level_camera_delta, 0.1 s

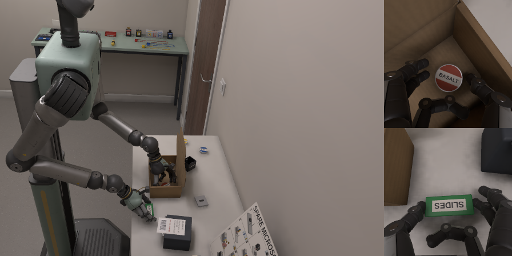R -62 1141 933, 64 76 10, 17 -1 -99, 81, tips 0 -48 146, 23 61 146, 0 50 147, -23 -22 97. L 6 1133 1092, 39 90 -19, -51 4 -86, 65, tips 0 41 145, 23 -42 147, 0 -41 147, -23 22 97. Base. Camera 1158, 7 58 81, 99 -12 0

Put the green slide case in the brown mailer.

R496482500500500500485t500513500i500500500m500483499r500500500 L493483504500500499499t500500500i500500500m500500500r500500500 B500500500
